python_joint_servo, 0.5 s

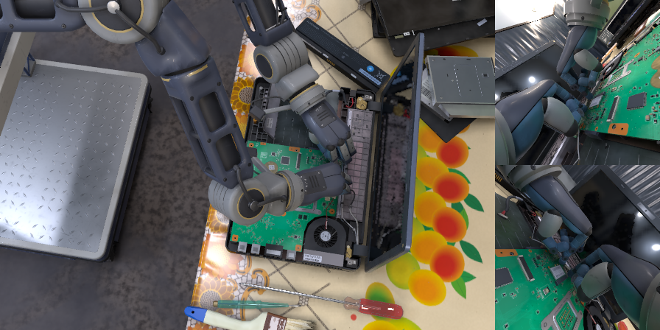R joints -11 80 -41 81 -39 -64 51, 872 -176 29, 37 18 -91, 83 39 41, 0, tips 17 37 67, 15 38 104, 5 37 62, -8 34 56. L joints 14 92 51 69 -64 -22 -11, 873 -142 27, 41 -44 -80, -54 59 -60, 0, tips 18 -37 68, 15 -38 104, 5 -37 62, -9 -34 56. Torso joints 549. Camera 790 -483 936, -8 33 -94, 99 16 -2
right.servo_j([-0.199, 1.392, -0.712, 1.422, -0.687, -1.110, 0.890])
right.gripper.move(0.000)
right.move_thumb(0.017, 0.037, 0.067)
right.move_index(0.015, 0.038, 0.104)
right.move_middle(0.005, 0.037, 0.062)
right.move_ring(-0.008, 0.034, 0.056)
left.servo_j([0.237, 1.609, 0.885, 1.206, -1.110, -0.376, -0.189])
left.gripper.move(0.000)
left.move_thumb(0.018, -0.037, 0.068)
left.move_index(0.015, -0.038, 0.104)
left.move_middle(0.005, -0.037, 0.062)
left.move_ring(-0.009, -0.034, 0.056)
torso.move(0.549)

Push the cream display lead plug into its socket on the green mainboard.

right.move_index(0.015, 0.040, 0.104)
right.move_middle(0.005, 0.036, 0.063)
right.move_ring(-0.009, 0.034, 0.056)
left.servo_j([0.231, 1.613, 0.885, 1.199, -1.109, -0.376, -0.189])
left.move_index(0.015, -0.039, 0.104)
